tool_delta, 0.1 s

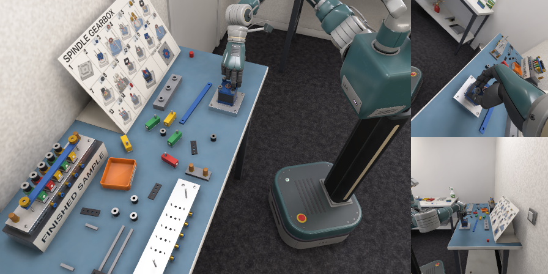R 115 811 883, 2 100 -2, -17 -1 -99, 20, tips 15 29 124, 24 64 125, 7 64 125, -10 40 66, -21 38 59. Base. Camera 915, 0 79 61, 100 0 0

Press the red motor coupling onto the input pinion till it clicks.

R499498481501500498508t500496500i500504500m500505500r500500500l500500500 B500500500
